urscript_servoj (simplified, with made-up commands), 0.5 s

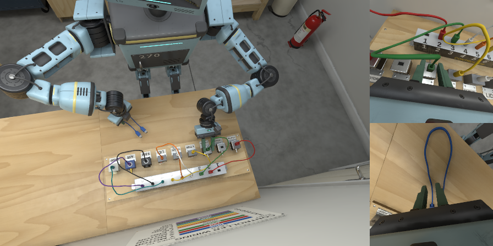R joints 126 51 -126 137 79 -68 -144, 326 -222 899, 0 -1 -100, -75 66 0, 21. L joints 89 41 -87 119 21 -79 84, 549 153 933, 76 0 -65, 1 -100 2, 30. Torso joints 453. Base. Camera 706 -73 1847, -31 14 -94, 19 98 9
right: servoj([2.1974, 0.8953, -2.1913, 2.3855, 1.3785, -1.1794, -2.5155])
right: rq_move(206)
left: servoj([1.5450, 0.7152, -1.5101, 2.0775, 0.3666, -1.3869, 1.4715])
left: rq_move(186)
set_torso([0.453])
set_base([0.000, 0.000, 0.0000])

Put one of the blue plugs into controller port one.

right: servoj([2.1284, 0.8749, -2.2137, 2.3565, 1.2955, -1.1459, -2.4864])
right: rq_move(250)
left: servoj([1.5430, 0.7157, -1.5108, 2.0770, 0.3667, -1.3855, 1.4719])
